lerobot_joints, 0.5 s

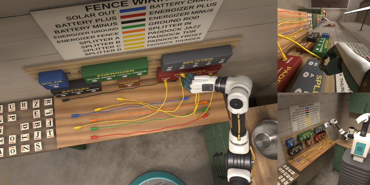R joints 48 34 91 82 -85 -90, 623 -289 312, 79 18 -59, -11 98 16, 1, tips 15 37 124, 16 61 125, 7 45 62, -10 43 55, -22 42 51. Torso joints 428. Base. Camera 372 12 1293, 25 -9 -96, -35 -94 0
{"j1.pos": 48.5, "j2.pos": 34.2, "j3.pos": 90.9, "j4.pos": 81.6, "j5.pos": -84.5, "j6.pos": -90.2, "grip.pos": 1, "thumb_x.pos": 15.1, "thumb_y.pos": 36.8, "thumb_z.pos": 123.8, "index_x.pos": 16.1, "index_y.pos": 61.2, "index_z.pos": 125.3, "middle_x.pos": 6.7, "middle_y.pos": 44.9, "middle_z.pos": 62.4, "ring_x.pos": -9.8, "ring_y.pos": 43.4, "ring_z.pos": 55.3, "little_x.pos": -22.1, "little_y.pos": 42.0, "little_z.pos": 50.9, "t1.pos": 428.5, "forward.pos": 0.0, "left.pos": 0.0, "turn_left.pos": 0.0}

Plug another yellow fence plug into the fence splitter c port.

{"j1.pos": 34.1, "j2.pos": 48.0, "j3.pos": 99.9, "j4.pos": 79.4, "j5.pos": -62.8, "j6.pos": -81.5, "grip.pos": 0, "thumb_x.pos": 15.2, "thumb_y.pos": 44.1, "thumb_z.pos": 121.6, "index_x.pos": 17.4, "index_y.pos": 52.2, "index_z.pos": 122.0, "middle_x.pos": 6.6, "middle_y.pos": 45.0, "middle_z.pos": 62.3, "ring_x.pos": -9.9, "ring_y.pos": 42.9, "ring_z.pos": 55.5, "little_x.pos": -21.6, "little_y.pos": 41.2, "little_z.pos": 51.5, "t1.pos": 428.5, "forward.pos": 0.0, "left.pos": 0.0, "turn_left.pos": 0.0}
